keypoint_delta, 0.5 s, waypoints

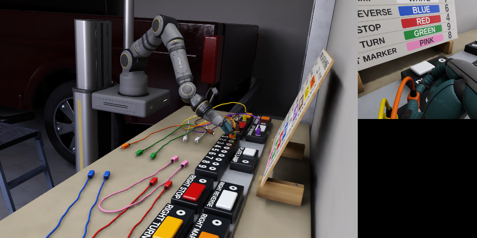R 208 367 1053, 70 70 10, 18 -4 -98, 4, tips 15 27 91, 15 50 92, 6 38 53. Base. Camera 432, 2 29 96, 100 -6 0

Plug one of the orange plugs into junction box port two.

R501510498501500495499500504t502519489i504482488m500500500 B500500500
